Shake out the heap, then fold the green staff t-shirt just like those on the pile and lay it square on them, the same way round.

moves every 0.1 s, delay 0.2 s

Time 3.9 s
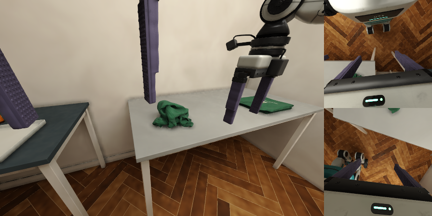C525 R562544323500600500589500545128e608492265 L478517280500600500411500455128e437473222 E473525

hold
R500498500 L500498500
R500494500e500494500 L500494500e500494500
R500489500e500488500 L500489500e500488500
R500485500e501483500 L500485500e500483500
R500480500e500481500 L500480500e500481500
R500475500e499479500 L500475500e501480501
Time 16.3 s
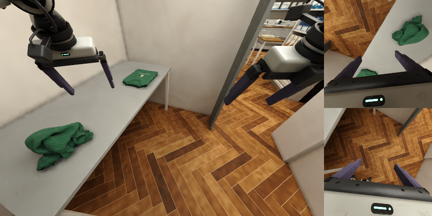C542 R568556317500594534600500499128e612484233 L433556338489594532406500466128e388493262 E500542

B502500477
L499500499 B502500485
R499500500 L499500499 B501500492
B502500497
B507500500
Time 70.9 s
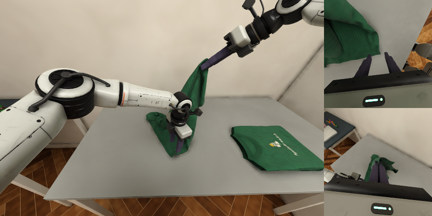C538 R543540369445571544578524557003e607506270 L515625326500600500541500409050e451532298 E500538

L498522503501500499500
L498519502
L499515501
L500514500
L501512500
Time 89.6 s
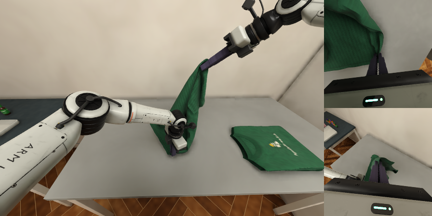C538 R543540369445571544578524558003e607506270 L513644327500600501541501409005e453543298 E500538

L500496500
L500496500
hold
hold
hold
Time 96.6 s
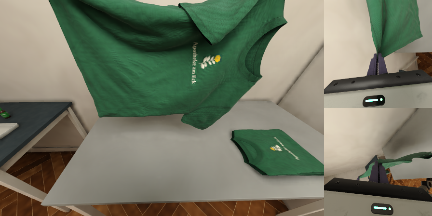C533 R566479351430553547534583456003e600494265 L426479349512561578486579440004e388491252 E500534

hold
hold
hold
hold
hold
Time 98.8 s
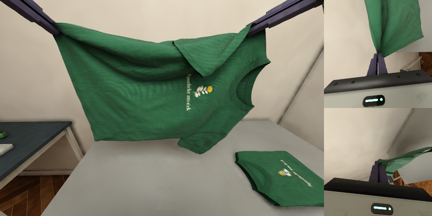C527 R562487345436542564508586450003e620507247 L420487343513555582488583446004e378502246 E500527

R494509490499512508500 L490508490503500499500
R494509490499511508500 L490509491504500499500
R495507493500509507500 L492507493
L496503497
R500501499
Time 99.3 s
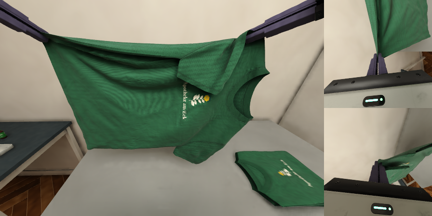C527 R559492341445534576484586451003e627513237 L415492338514550585489587451004e370511240 E500527

hold
hold
hold
R500487528 L499487528
R500475557 L499475556e528471530
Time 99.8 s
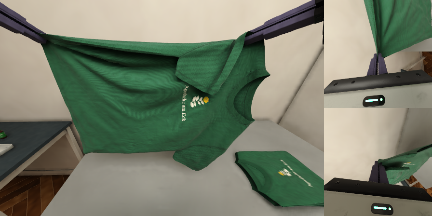C527 R559492340445534577484585451003e627513236 L415492338514550585489586451004e370511240 E500527

R499474567 L499474567e536469535
R499484543 L498483543
R500493510 L499493510
R502507473 L500507473
R502522448 L500522447
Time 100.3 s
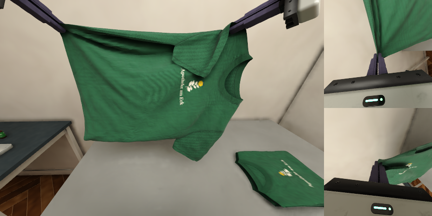C527 R558483362445534576484585450003e614502251 L415483360514551585489586450004e383500252 E500527

R502531437e535534458 L501530437
R501532435e530540462 L502532436499501500500
R501524453 L501525453e481528480
R500511480 L500512479
R500496514 L499496514
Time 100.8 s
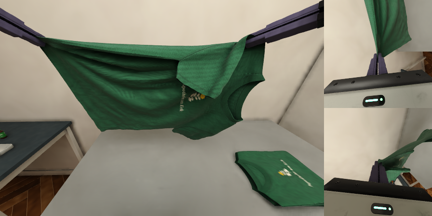C527 R559496334445532577483586452003e630519232 L415496332514549586489587452004e367516237 E500527

R500480545 L499480545
R500471561 L499471561
R499469565 L498468564
R499473554 L498472553
R500485528 L499485528e518487514
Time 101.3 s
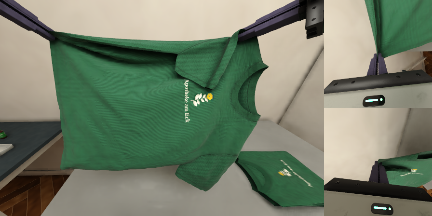C527 R558486355445535576484585449003e619505246 L415486353515552584489586449004e378504251 E500527

R501499497 L500500497
R502514463e525518474 L500514462
R502525441e536529460 L500525441501500500500
R502530434e534535458 L501530435
R501530440e526536464 L502530440
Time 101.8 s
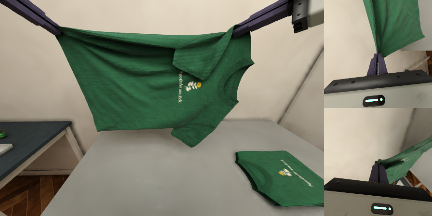C527 R559488349446533577483586452003e623509242 L415488347514549586489587452004e374508245 E500527

R500521464 L501520464
R500506492 L500506492
R500492524 L499493524
R500484545 L499484544
R500489543 L499488542
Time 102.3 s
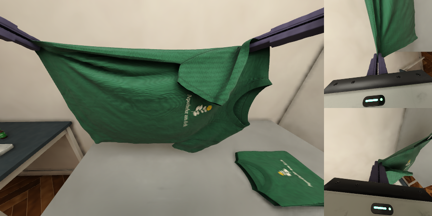C527 R559495337445534576484585451003e629516234 L415495335515550585489586451004e368514240 E500527

R500496529 L499496528
R501498512 L499498512
hold
hold
L500500500
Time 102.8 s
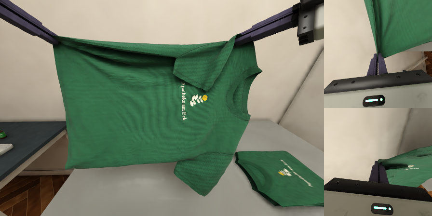C527 R559492350445534576484585450003e624509242 L415492348514550585489586451004e373509246 E500527

hold
hold
hold
R500499500
hold
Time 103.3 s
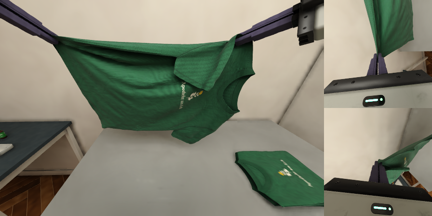C527 R559492350445534576484585451003e624509241 L415492348514550585489586451004e373509246 E500527

hold
hold
hold
hold
B502500500
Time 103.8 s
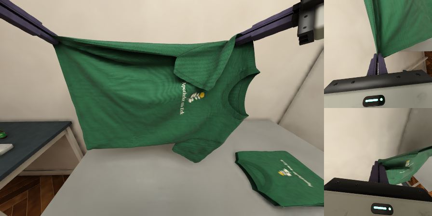C527 R559492350445534576484585451003e624509242 L415492348514550585489586451004e373509246 E500527

B511500500
B526500500
B539500500
B545500500
B541500500
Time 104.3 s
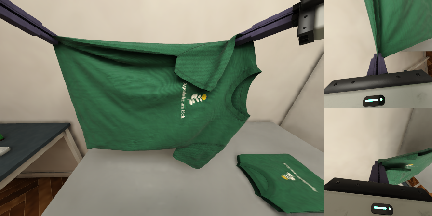C527 R559492350445534577484586451003e624509242 L415492348514550585489587451004e373510247 E500527

R500499498 B528500500
hold
hold
B500500500
hold
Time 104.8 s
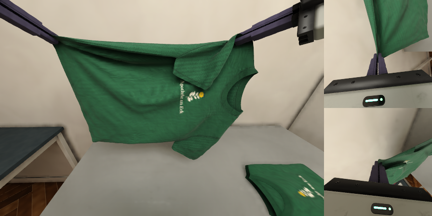C527 R558492350445534576484585450003e624509241 L415492348514550585489586451004e373509246 E500527

R500503504
hold
hold
L500499499
hold
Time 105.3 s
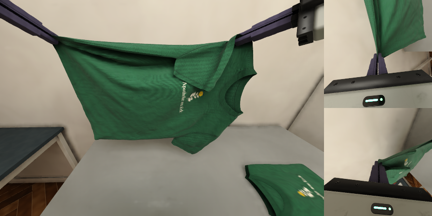C527 R558492350445534577484585451003e624509242 L415492348514550585489587451004e373509246 E500527

hold
hold
hold
hold
hold
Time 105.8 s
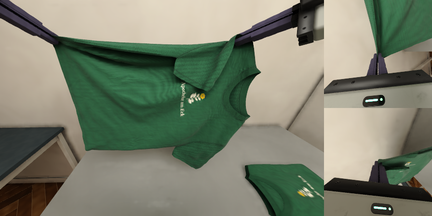C527 R558492350445534576484585451003e624509242 L415492348514550585489586451004e373509246 E500527

hold
hold
hold
hold
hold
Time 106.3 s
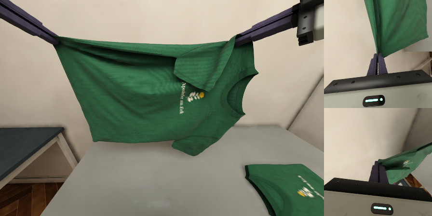C527 R558492350445534576484585451003e624509241 L415492348514550585489586451004e373509246 E500527

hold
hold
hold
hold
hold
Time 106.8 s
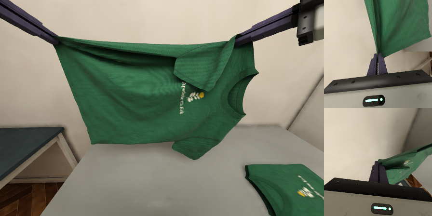C527 R558492350445534576484585451003e624509241 L415492348514550585489586451004e373509246 E500527

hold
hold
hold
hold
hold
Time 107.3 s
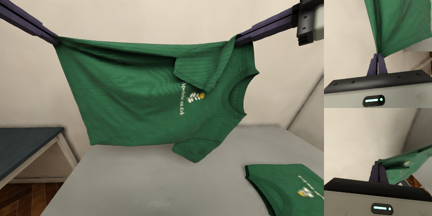C527 R558492350445534576484585451003e624509241 L415492348514550585489586451004e373509246 E500527

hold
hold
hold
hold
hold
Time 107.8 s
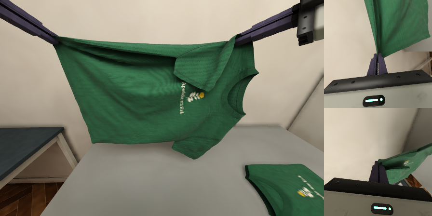C527 R558492350445534576484585451003e624509241 L415492348514550585489586451004e373509246 E500527

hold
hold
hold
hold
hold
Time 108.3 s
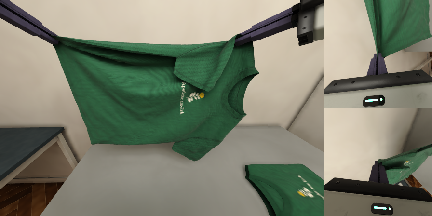C527 R558492350445534576484585451003e624509241 L415492348514550585489586451004e373509246 E500527

R500501508501501500500 L500502507502500500500
R499503516501502501500 L499504515503499500500
R499505520501503501500 L499505518503499500500
R499505520502503501500 L499504518504499499500
R500504518503503501500 L499504517504499499500
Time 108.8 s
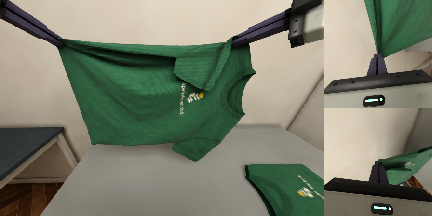C527 R558494356447533578482586452003e622508244 L415493353514548587489588454004e373510248 E500527

R500504518502503501500 L499504517504499500500
R500503519502502501500 L500504517504499500500
R499504519502502501500 L500504517504499500500
R499504518502503501500 L499504517504499500500
R500504518502503501500 L499504517504499499500
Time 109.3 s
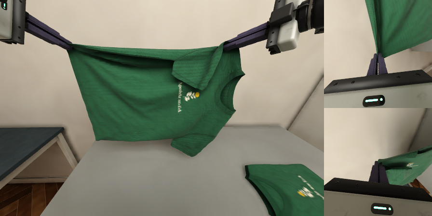C527 R558496366449529581479587456003e620507249 L415496363512542590491591459004e374512251 E500527

R500504518502503501500 L499504517504499499500
R500504519502503501500 L499504517504499500500
R499504519502503502500 L499504517504499500500
R499504518 L499504517504499499500e502500504
R500504518502502501500 L499504517504499499500
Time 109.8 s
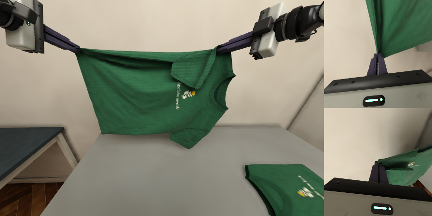C527 R557498377453525585474588460003e616506254 L414498373511535593492594466004e375514254 E500527

R500503518502503501500 L500503516504499500500
R500504518502503501500 L499504516504498500500
R499504519502503501500 L499504517504498499500
R500504519502503501500 L499504517504499500500
R500504518502503501500 L499504517504499500500
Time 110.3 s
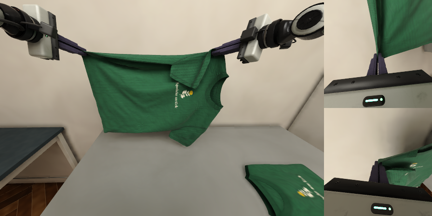C527 R557501387457522587471589464003e612506260 L414501382509529595494596472004e377514258 E500527

R500504518502503501500 L499504517504499500500
R500504518502503501500 L499504517504499499500
R500504519502503501500 L499504517504499499500
R500504518502503501500 L499504515504499500500
R499502510 L499502509
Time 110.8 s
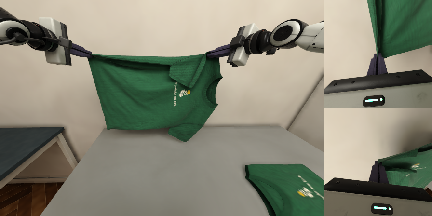C527 R557503397461518590468589468003e607507267 L414503392508522597495597478004e379516263 E500527

hold
R501498499
hold
hold
hold
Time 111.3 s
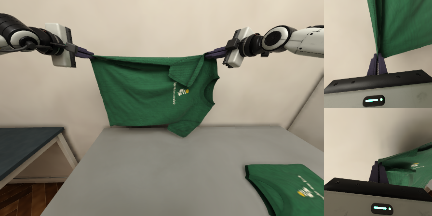C527 R557504400462517591467589469003e605507269 L414504394507520598495598480004e380517264 E500527

hold
L499499500
L499499500
hold
hold
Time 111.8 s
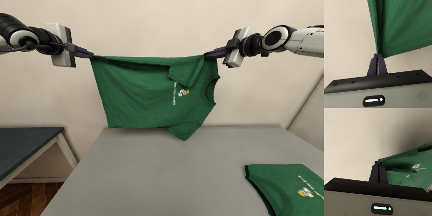C527 R557504400462517591467589469003e605507269 L413504394507520598495598480004e380517264 E500527

hold
R501505501 L500505500
R501510502 L500510501
R500513502 L500513502
R500512502 L501513502
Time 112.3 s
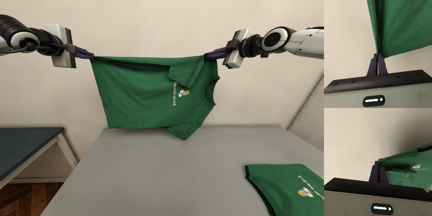C527 R557506400462517591467589469003e606508269 L413506394507520598495598480004e379518264 E500527

R500512501 L500512501499500499500
R501513500 L500512499
R501516493498499499500 L500515493498500500500e495501494
R501518486496497497500 L500518486496501500500
R501517482496497497500 L500518482495501499500
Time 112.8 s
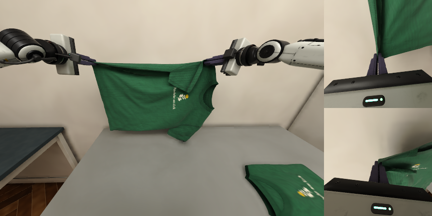C527 R557514400461518590468589468003e607509268 L414514394507522597495597478004e378520263 E500527

R500518482496497497500 L500519481494501499500
R500519482496497497500 L500519482494501499500
R500520482495497496500 L501519483495501499500
R501519482495497496500 L501519482495501499500
R500518482496497497500 L500519482494501499500
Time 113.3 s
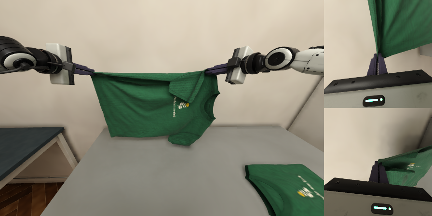C527 R557524390458528586476588459003e613511262 L414524384509531594496595469004e372523257 E500527

R500519482496497497500 L500519482494502499500
R501520483496497497500 L501519482495502499500
R501519482495497497500e509508493 L500520482494501499500
R501519482495497497500 L500519483494501499500
R500519482496497496500 L501519483495501499500
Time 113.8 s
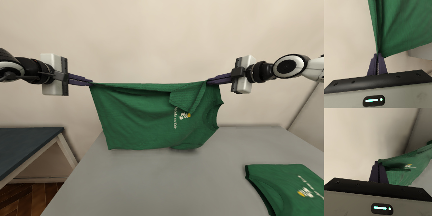C527 R557535380455537581483586451003e619514257 L414535374512541590497591459004e368527251 E500527

R500520482496497496500 L500520482494501499500
R500521479496495496500 L500522479493501498500
R500524477497493495500 L501524476492502497500
R501525475498493495500 L501525476492502496500
R500525475498493495500 L500524476492502497500
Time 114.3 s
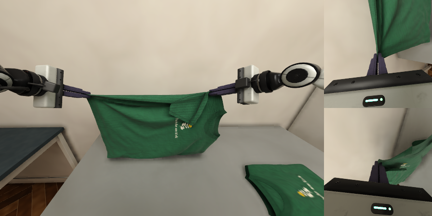C527 R557547369452546574494583445003e624518252 L414547363516551585499586449004e365531244 E500527

R500525475497493495500 L500525475492502497500
R500525475497493494500 L501525475492502497500
R501525475497492494500 L501525476491503497500
R501524476498492495500 L501525476491503497500
R500524476498493495500 L501525475492502496500
